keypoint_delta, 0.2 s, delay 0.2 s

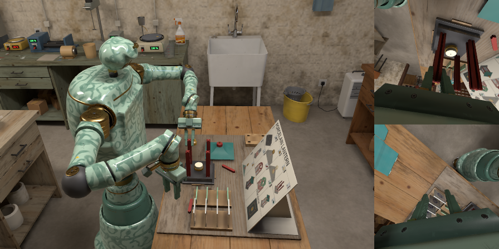R -85 775 795, 0 100 0, -71 0 71, 40. L -25 852 1191, -6 74 -67, 100 0 -9, 17. Base. Camera 1839, -2 53 85, 100 4 0

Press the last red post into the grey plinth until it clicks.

R500500500 L500499500516501498482501501 B500500500
